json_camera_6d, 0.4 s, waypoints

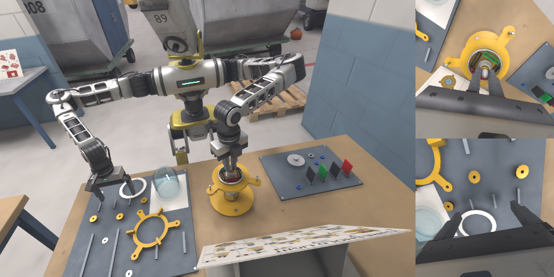R -350 219 786, 13 82 55, -98 19 -6, 110. L 76 93 681, 10 77 62, 86 -39 34, 17. Base. Camera 676, -10 -77 -63
{"right": {"position": [-0.350, 0.219, 0.786], "rotation": [0.153, 0.536, -0.830, -0.980, 0.188, -0.059], "gripper": 0.110}, "left": {"position": [0.076, 0.093, 0.681], "rotation": [-0.506, -0.500, 0.703, 0.856, -0.388, 0.341], "gripper": 0.017}, "base": [0.000, 0.000, 0.000]}

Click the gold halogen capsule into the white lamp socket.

{"right": {"position": [-0.350, 0.219, 0.785], "rotation": [0.153, 0.536, -0.830, -0.980, 0.189, -0.058], "gripper": 0.110}, "left": {"position": [0.076, 0.092, 0.680], "rotation": [-0.507, -0.503, 0.700, 0.856, -0.387, 0.342], "gripper": 0.030}, "base": [0.000, 0.000, 0.000]}
